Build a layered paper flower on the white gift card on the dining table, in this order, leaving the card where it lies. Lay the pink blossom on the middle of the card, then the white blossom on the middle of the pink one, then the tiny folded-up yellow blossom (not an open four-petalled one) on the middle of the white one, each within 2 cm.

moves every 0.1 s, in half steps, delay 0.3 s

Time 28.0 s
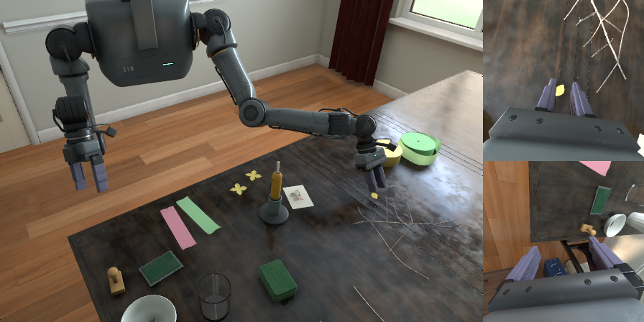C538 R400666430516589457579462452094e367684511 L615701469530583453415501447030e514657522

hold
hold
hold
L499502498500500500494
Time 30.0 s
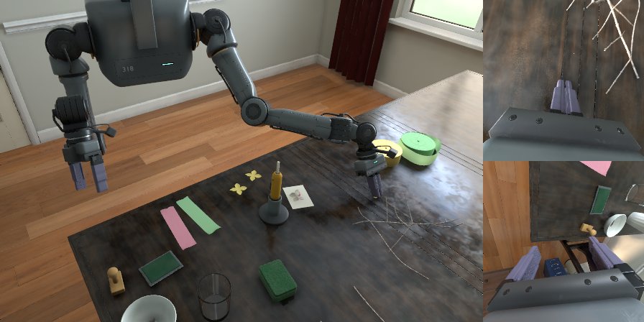C538 R399666430516589457579462452094e367684511 L616705470529583453415500447002e514657522

L497476499
L490454498
L474436497
L452440497
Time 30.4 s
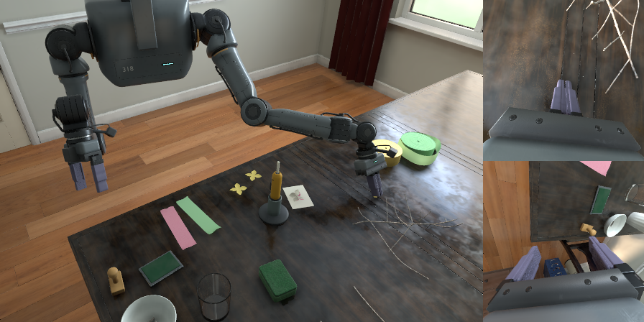C538 R399666430516589457579462452094e367684511 L615704470529583453415500447002e514657522

L433454495500500500500
L433470495
L446482495
L470490497
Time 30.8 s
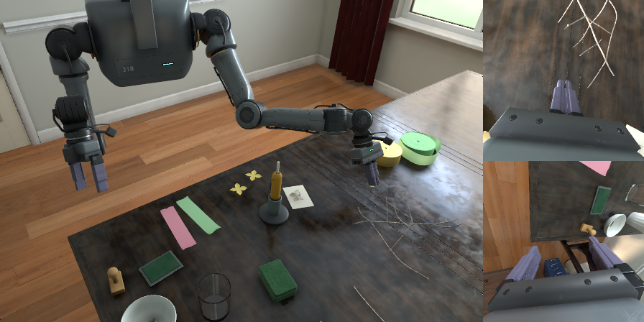C538 R399666430516589457579462452094e367684511 L606690469530583453415500447002e508661523

L488496499
hold
hold
L481502498500502500500
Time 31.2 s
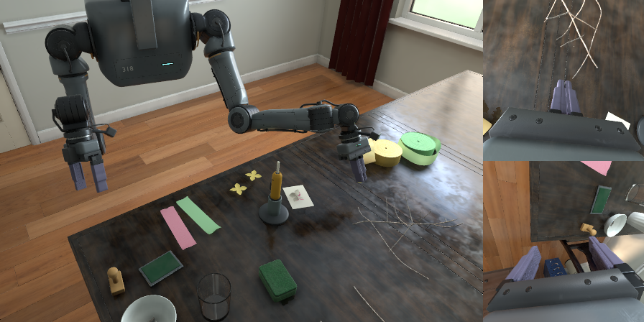C538 R399666430516589457579462452094e367684511 L598688469530583453415500447002e504665525

L458502496503504501500
L431502496503506501500
L412502495503510501500
L400504492504510503500
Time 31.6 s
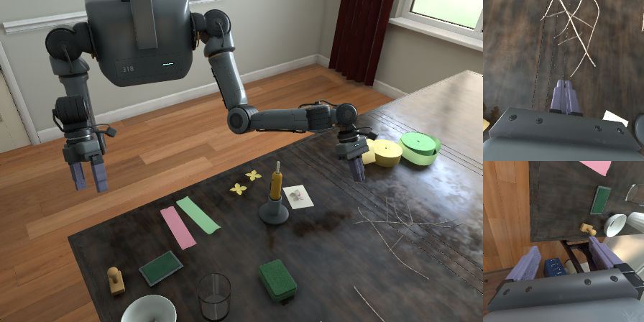C538 R400666430516589457579462452094e367684511 L594688468529584453414501448002e502667527

L395504492504510503500
L396508494504512503500e467536555
L398516493504512503500
L404532492502510504500
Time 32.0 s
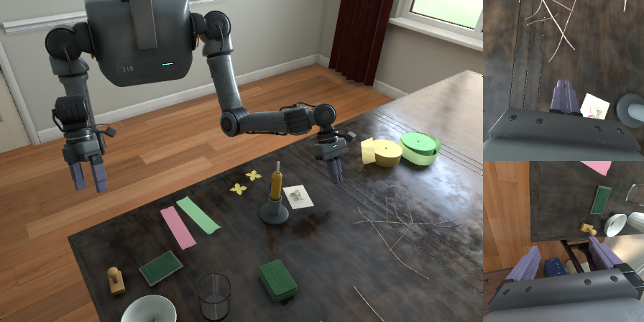C538 R399666430516589457579462452094e367684511 L576688467526585453411501453002e496674533

L416546493502508504500
L444550495503506501500
L474548497
L493538499
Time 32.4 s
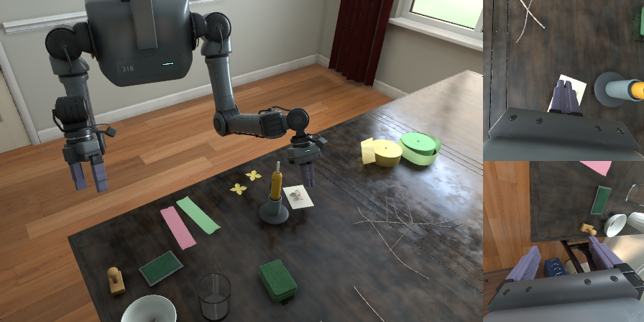C538 R399666430516589457579462452094e367684511 L552695465520586453408500461002e485682546

L498524501
L501512502
hold
hold
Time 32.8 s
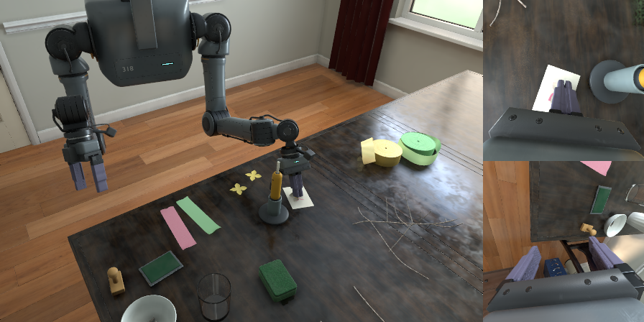C538 R399666430516589457579462452094e367684511 L548703465519587454407500462002e478682545

hold
L500500500500500500511
hold
hold
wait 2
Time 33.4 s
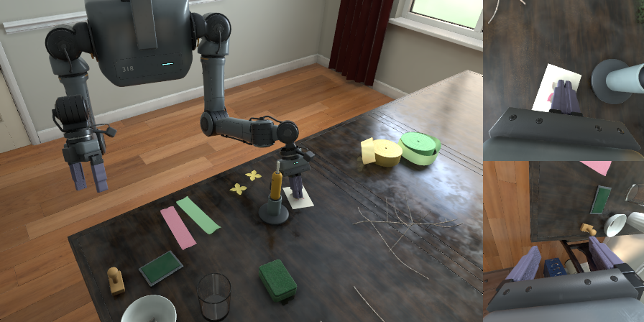C538 R399666430516589457579462452094e367684511 L548704465519587454407501462002e476682544

hold
L500498500
L500484500
L500468500
L502456499
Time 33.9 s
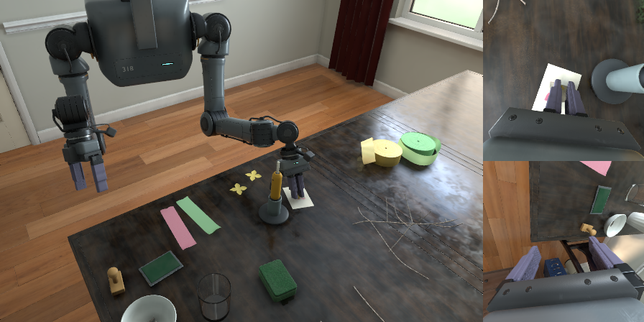C538 R399666430516589457579462452094e367684511 L548704465519587454407501462013e476682544

L502452499
L500470500
L500490500
hold
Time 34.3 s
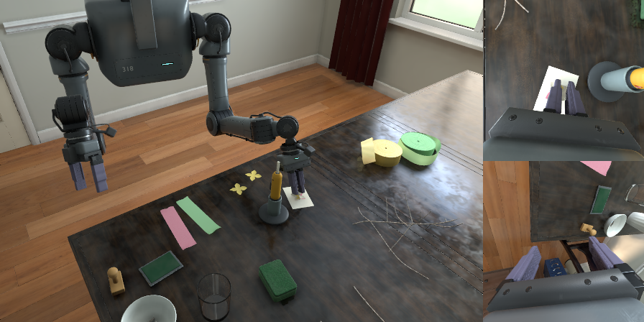C538 R399666430516589457579462452094e367684511 L548696465520587454407501462013e486682548

hold
L496482513500500500540
L489462528500500500540
L485446541500502500540
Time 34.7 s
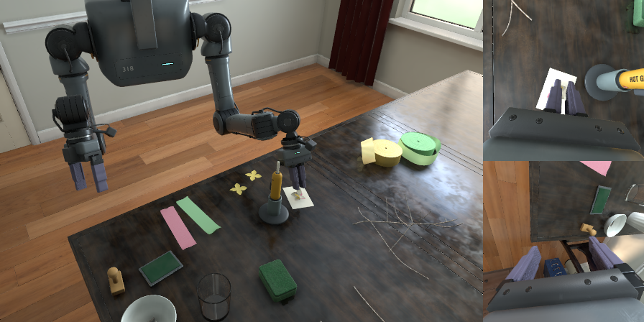C538 R399666430516589457579462452094e367684511 L548694465519587454407501462013e487682548

L481436547501502502540e555498551
L481432547501500502540e553494547
L481438543500500500540e549492540
L486454534498500501540e538492528
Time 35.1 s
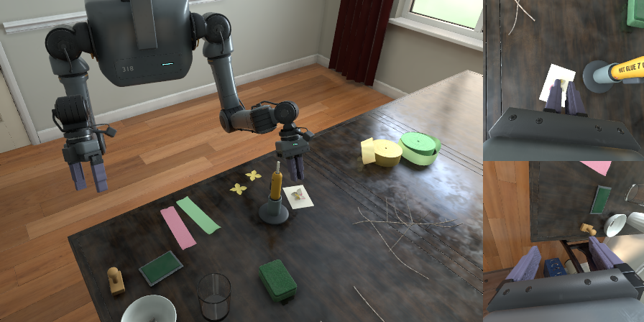C538 R399666430516589457579462452094e368684511 L546684472519586454407501463027e498682559

L489468523499500503531e523494515
L495484512
hold
hold
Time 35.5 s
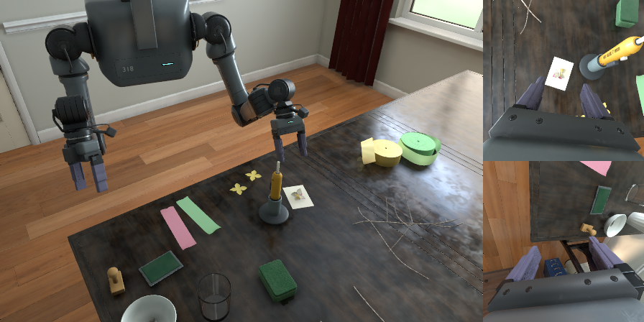C538 R399666430516589457579462452094e368684511 L542673480519586453407501463077e506681565

hold
hold
hold
hold
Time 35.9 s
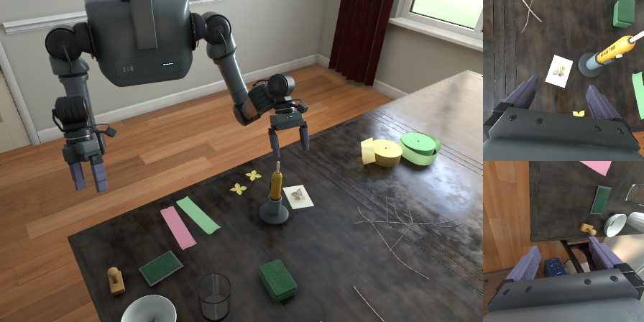C538 R399666430516589457579462452094e367684511 L542671481519587453407500463094e507681565

hold
hold
hold
hold
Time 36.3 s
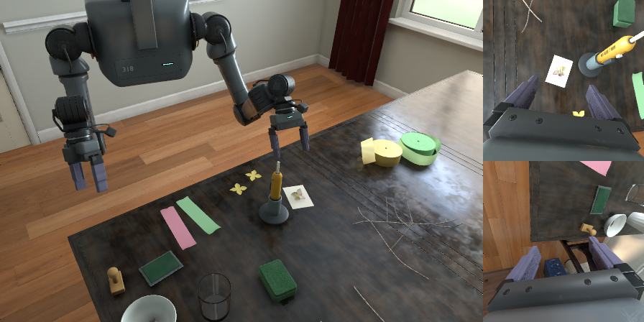C538 R399666430516589457579462452094e367684511 L542671481519587453407500463094e507681565

hold
hold
hold
hold
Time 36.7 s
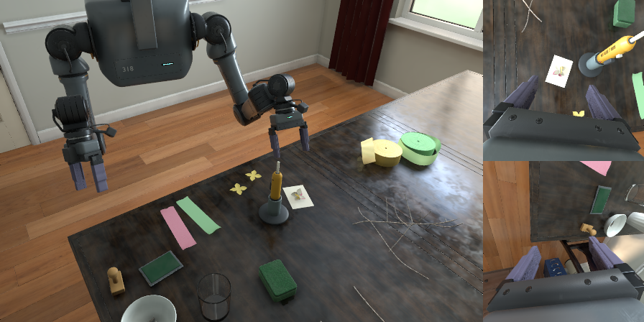C538 R399666430516589457579462452094e367684511 L542671481519587453407500463094e507681565

done
